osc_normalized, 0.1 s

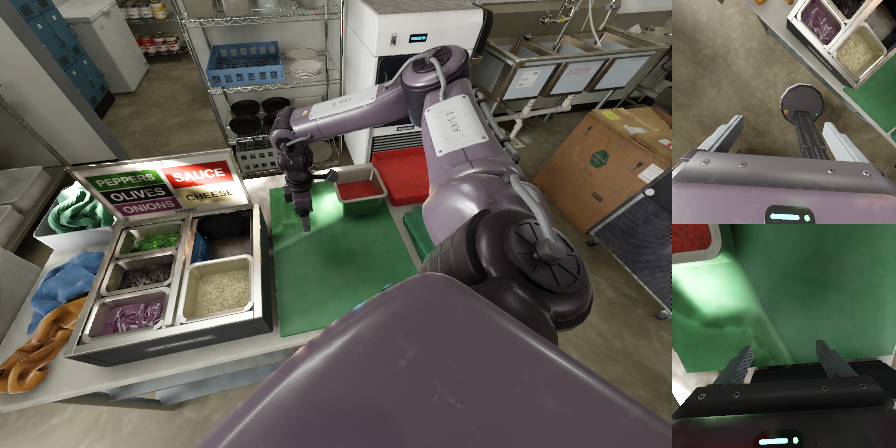R 508 -348 154, -1 0 -100, -82 58 1, 87. L 365 251 535, 0 0 -100, 0 -100 0, 110. Base. Head -47 52. Camera 107 -56 730, 42 -45 -79, -73 -68 0

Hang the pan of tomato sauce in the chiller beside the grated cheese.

[-0.003, -0.141, -0.006, -0.002, -0.007, 0.009, -0.59, 0.000, 0.000, 0.000, 0.000, 0.000, 0.000, -1.00, 0.000, 0.000, 0.000, 0.000, 0.000]
